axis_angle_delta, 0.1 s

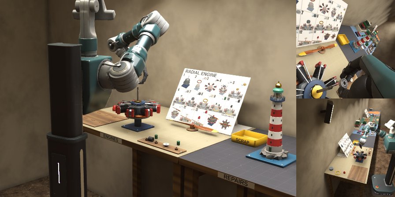R 461 10 1040, -16 -15 -98, 18 -98 12, 17, tips 15 31 124, 23 62 125, 6 63 125, -10 43 56, -22 42 51. Base. Camera -1358 -1100 1433, 84 49 -22, 50 -86 0

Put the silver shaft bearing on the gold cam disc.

position: 0.9 1.2 -1.1; rotation: -0.05 0.10 0.99 5.0; gripper: 0.2; thumb: 0.1 1.2 -0.4; index: -0.1 -0.6 -0.2; middle: 0.0 -0.7 -0.2; ring: 0.0 0.0 0.0; little: 0.0 0.0 0.0
base: 0.0 0.0 0.0
